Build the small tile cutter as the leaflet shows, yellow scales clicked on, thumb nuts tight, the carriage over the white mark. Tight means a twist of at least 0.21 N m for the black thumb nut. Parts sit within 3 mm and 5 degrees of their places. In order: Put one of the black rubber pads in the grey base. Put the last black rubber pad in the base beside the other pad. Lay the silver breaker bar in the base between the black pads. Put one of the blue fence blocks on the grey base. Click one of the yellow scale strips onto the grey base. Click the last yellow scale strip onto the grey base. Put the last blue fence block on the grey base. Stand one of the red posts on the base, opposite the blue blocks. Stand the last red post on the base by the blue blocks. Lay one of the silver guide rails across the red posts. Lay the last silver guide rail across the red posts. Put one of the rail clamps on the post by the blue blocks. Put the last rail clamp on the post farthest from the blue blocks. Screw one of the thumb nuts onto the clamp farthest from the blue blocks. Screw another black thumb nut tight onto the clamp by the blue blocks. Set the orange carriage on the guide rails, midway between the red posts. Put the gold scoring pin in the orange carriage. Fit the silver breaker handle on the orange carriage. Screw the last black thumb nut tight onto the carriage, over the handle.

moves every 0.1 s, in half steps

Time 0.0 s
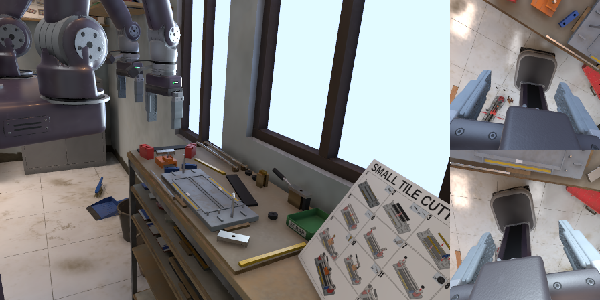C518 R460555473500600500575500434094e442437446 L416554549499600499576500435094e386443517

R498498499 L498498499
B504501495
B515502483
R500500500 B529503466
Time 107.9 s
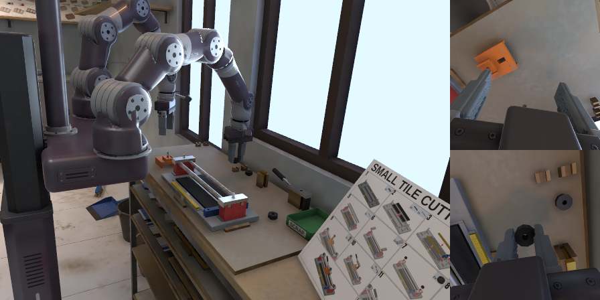C518 R513601541496599511587498548027e483501491 L442592585500600499511501599094e420477553

R396468489496436502500
R394472488498436503500
R394474488498436503500
R397476487500438504500
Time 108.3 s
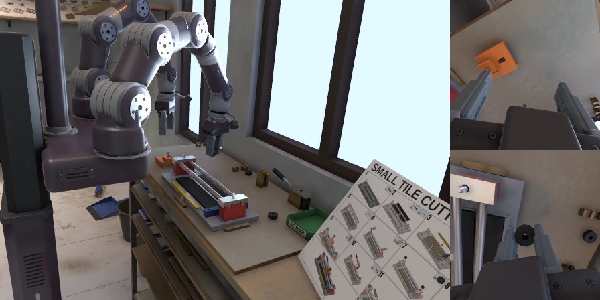C518 R491596539491599506557500582027e472492490 L442592585500600499511501599094e420477553

R400480489500440504500
R411484491502446505500
R424488492502454504500
R445492492501466503500
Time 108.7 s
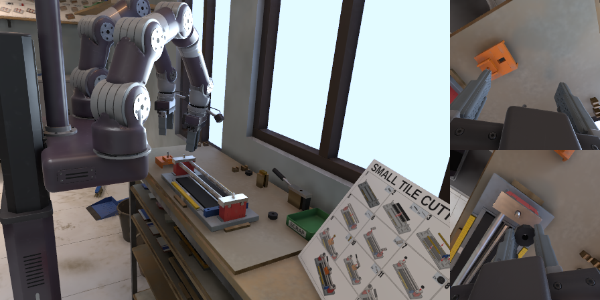C518 R473592537488599503522500598027e462487489 L442592585500600499511501599094e420477553

R465496494501478503500
R481498496501488503500
hold
hold
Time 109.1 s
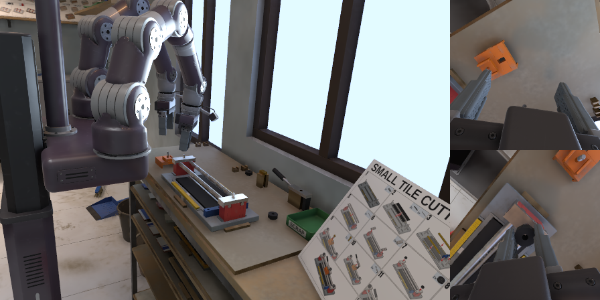C518 R468592536486599502511500599027e460486489 L443592585500600499511501599094e420477553

hold
R499510497500504500500
R499520497500506500500
R501522498
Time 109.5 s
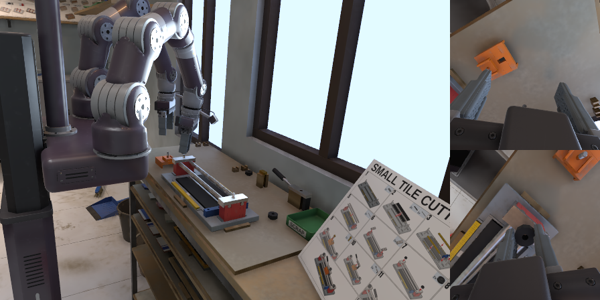C518 R468595536486599502513500599027e461488490 L442592585500600499511501599094e420477553

R501516498
R499512497
R498510496
R499506497
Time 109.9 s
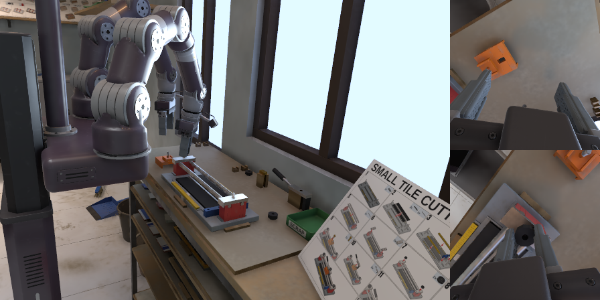C518 R468598536486599502514500599027e461490491 L443592585500600499511501599094e420477553

R499504497
hold
R499502497
hold
hold
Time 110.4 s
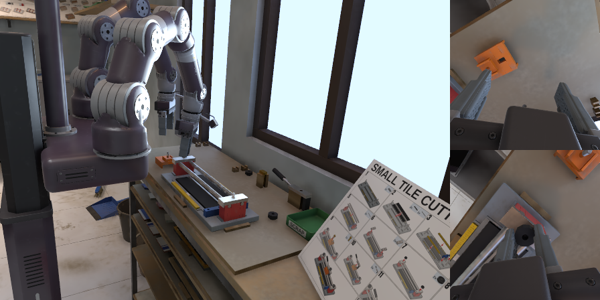C518 R468598536486599502514500599027e461490491 L442592585500600499511501599094e420477553

R499502497495544502500
R499502497487590502500
R499502497483610502500
R500502500482610504500
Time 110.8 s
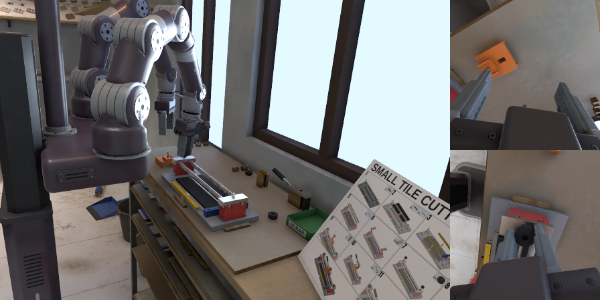C518 R468598536487599503567506574027e461490491 L442592585500600499511501599094e420477553

R500502500482612504500
R500500500481612505500
R502500501483612506500
R502500501485612505500
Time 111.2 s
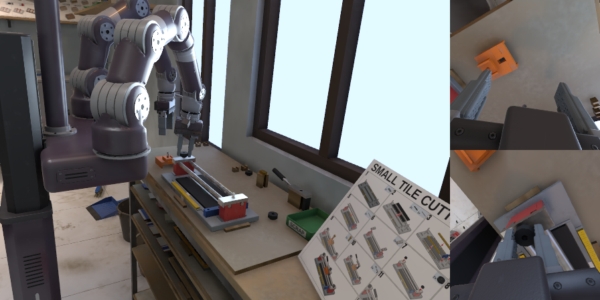C518 R468598536487599502599513502028e461489492 L442592585500600499511501599094e420477553

R502500501485612505500
R503500502485612505500
R504502500486612504500
R504502500486612504500
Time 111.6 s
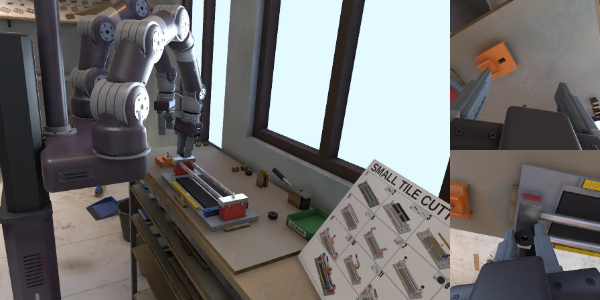C518 R468598536486599502569511429027e461489493 L442592585500600499511501599094e420477553

R504502500486612504500
R505502498486612501500
R505500498486612501500
R506500497486612501500
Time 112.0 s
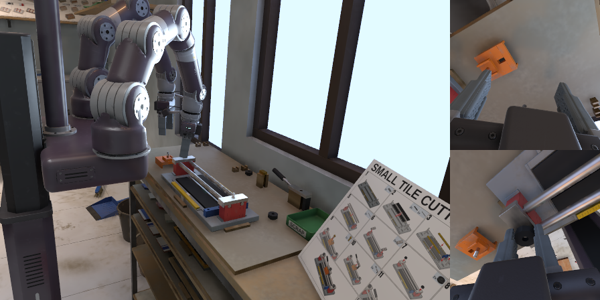C518 R468598536486599503497502400027e462489493 L442592585500600499511501599094e420477553

R505500496485612503500
R505500496483610502500
R505500496480610503500
R503498495479612504500
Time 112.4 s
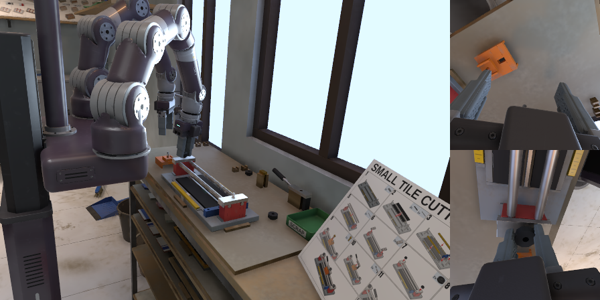C518 R468599536487599503426492433027e462489493 L442592585500600499511501599094e420477553

R503498495481612505500
R503498495482612504500
R503498495484612505500
R503498495484604505500
